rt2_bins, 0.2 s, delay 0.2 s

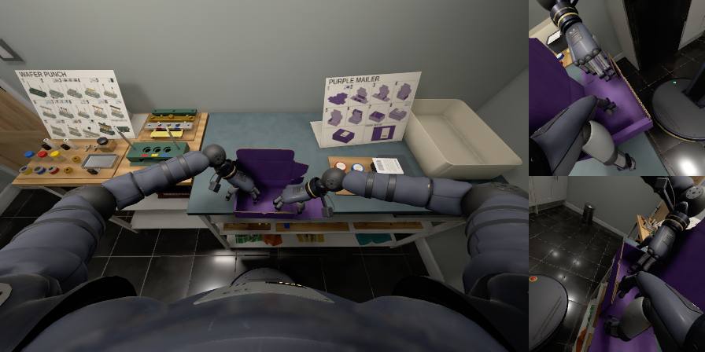R 376 -89 906, -14 7 -99, 17 98 5, 50, tips 14 14 124, 24 79 126, 6 80 126, -10 40 66, -22 39 60. L 422 89 909, -17 19 -97, 3 98 18, 90, tips 15 6 124, 24 -99 125, 6 -99 126, -10 -40 66, -21 -39 59. Base. Head 0 57. Camera 117 1 1548, 55 0 -84, 0 -100 0

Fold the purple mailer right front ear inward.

0 131 107 128 126 122 127 121 128 128 128 128 128 128 128 128 128 128 128 128 128 128 128 128 128 128 128 128 128 1 128 128 128 128 128 128 128 128 128 128 128 128 128 128 128 128 128 128 128 128
